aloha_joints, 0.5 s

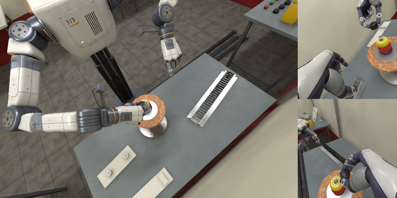R joints 64 37 -64 94 99 -55 17, 533 -11 1121, -42 49 -77, 76 65 0, 22, tips 16 27 125, 24 64 125, 7 65 125, -10 43 56, -22 42 51. L joints -48 118 36 135 45 -39 71, 467 198 1126, 13 -6 -99, -91 40 -14, 39, tips 15 -10 124, 15 -83 125, 7 -44 74, -10 -41 66, -21 -39 60. Torso joints 831. Base. Camera 797 -67 1634, -45 17 -87, 58 80 -15
[-0.839, 2.063, 0.624, 2.363, 0.792, -0.674, 1.242, 0.40, 0.015, -0.010, 0.124, 0.015, -0.083, 0.125, 0.007, -0.044, 0.074, -0.010, -0.041, 0.066, -0.021, -0.039, 0.060, 1.109, 0.647, -1.125, 1.643, 1.720, -0.965, 0.302, 0.23, 0.016, 0.027, 0.125, 0.024, 0.064, 0.125, 0.007, 0.065, 0.125, -0.010, 0.043, 0.056, -0.022, 0.042, 0.051, 0.831, 0.000, 0.000, 0.000]

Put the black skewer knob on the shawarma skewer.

[-0.839, 2.063, 0.624, 2.363, 0.792, -0.675, 1.242, 0.40, 0.015, -0.010, 0.124, 0.015, -0.083, 0.125, 0.007, -0.044, 0.074, -0.010, -0.041, 0.066, -0.021, -0.039, 0.059, 1.104, 0.649, -1.130, 1.664, 1.705, -0.956, 0.319, 0.07, 0.017, 0.049, 0.118, 0.022, 0.053, 0.122, 0.006, 0.056, 0.122, -0.010, 0.043, 0.056, -0.021, 0.042, 0.051, 0.831, 0.000, 0.000, 0.000]
